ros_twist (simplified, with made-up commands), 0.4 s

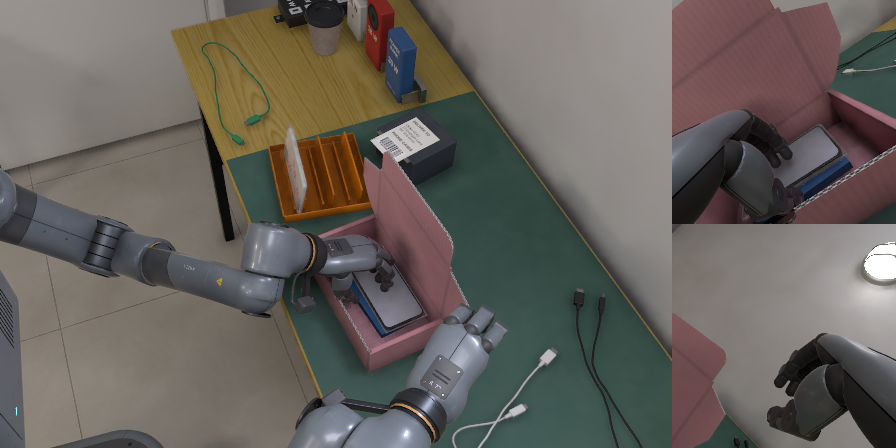R 688 -168 1026, 57 47 -67, 57 36 74, 22, tips 17 27 123, 25 66 125, 6 66 124, -14 66 121. L 642 58 814, 25 -4 -97, -96 -16 -24, 35, tips 17 -21 124, 26 -72 125, 6 -73 125, -15 -72 121. Base. Camera 402 -571 1861, 17 58 -79, 96 -28 0

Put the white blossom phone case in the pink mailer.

right_twist: {linear: {x: 0.000, y: 0.000, z: 0.000}, angular: {x: 0.00, y: 0.00, z: 0.00}}
right_gripper: {position: 0.022}
right_thumb: {thumb_x: 0.000, thumb_y: 0.000, thumb_z: 0.000}
right_index: {index_x: 0.000, index_y: 0.000, index_z: 0.000}
right_middle: {middle_x: 0.000, middle_y: 0.000, middle_z: 0.000}
right_ring: {ring_x: 0.000, ring_y: 0.000, ring_z: 0.000}
left_twist: {linear: {x: -0.006, y: 0.007, z: 0.088}, angular: {x: -0.06, y: -0.08, z: -0.02}}
left_gripper: {position: 0.030}
left_thumb: {thumb_x: 0.000, thumb_y: -0.007, thumb_z: 0.000}
left_index: {index_x: 0.000, index_y: 0.004, index_z: 0.000}
left_middle: {middle_x: 0.000, middle_y: 0.004, middle_z: 0.000}
left_ring: {ring_x: 0.001, ring_y: 0.010, ring_z: 0.000}
cmd_vel: {linear: {x: 0.000, y: 0.000}, angular: {z: 0.000}}
